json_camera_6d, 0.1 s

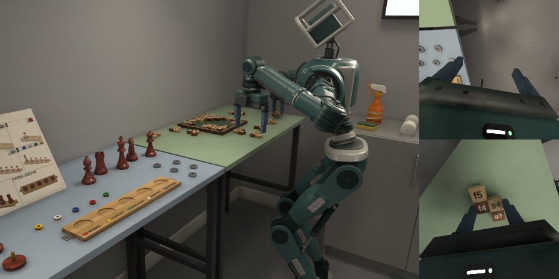R 412 -172 2269, -3 95 31, 52 28 -81, 59. L 142 -48 1316, -2 95 30, 67 24 -70, 110. Base. Camera 1373, 2 -95 -31
{"right": {"position": [0.412, -0.172, 2.269], "rotation": [0.855, -0.142, 0.498, 0.517, 0.282, -0.808], "gripper": 0.059}, "left": {"position": [0.142, -0.048, 1.316], "rotation": [0.741, -0.191, 0.644, 0.672, 0.236, -0.702], "gripper": 0.110}, "base": [0.000, 0.000, 0.000]}

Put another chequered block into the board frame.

{"right": {"position": [0.377, -0.185, 2.248], "rotation": [0.729, -0.201, 0.654, 0.684, 0.235, -0.690], "gripper": 0.047}, "left": {"position": [0.141, -0.048, 1.316], "rotation": [0.741, -0.191, 0.644, 0.672, 0.236, -0.702], "gripper": 0.110}, "base": [0.000, 0.000, 0.000]}
